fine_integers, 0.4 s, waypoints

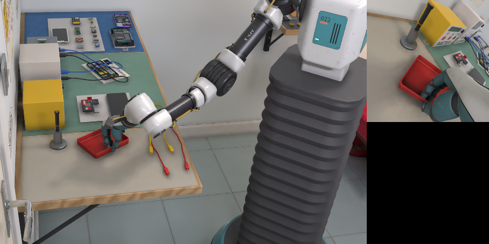R 492 -516 19, 3 -1 -100, -28 -96 0, 0, tips 15 38 124, 23 52 125, 7 52 125, -10 41 58, -21 41 53. Base. Camera 1591 239 1020, -75 -35 -56, -47 88 8
49159,-51601,1884,31035,-4475,549,0,1525,3813,12377,2309,5197,12492,681,5167,12502,-959,4070,5773,-2146,4066,5269,0,0,0

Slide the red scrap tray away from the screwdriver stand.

50350,-49155,1884,30327,-7848,516,0,1616,4835,12051,2205,4723,12304,602,4587,12211,-964,4098,5705,-2146,4166,5069,-1,-5,0
